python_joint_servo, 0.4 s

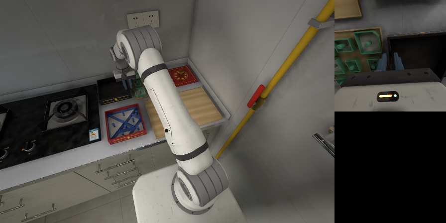R joints -12 50 76 0 54 12, 699 134 51, 0 0 -100, -1 100 0, 20. Torso joints 485. Base. Camera -6 126 688, 57 -19 -80, -32 -95 0
arm.servo_j([-0.208, 0.875, 1.326, -0.004, 0.938, 0.205])
arm.gripper.move(0.020)
torso.move(0.485)
base.move(0.000, 0.000, 0.000)

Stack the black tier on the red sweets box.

arm.servo_j([-0.208, 0.898, 1.330, -0.004, 0.910, 0.205])
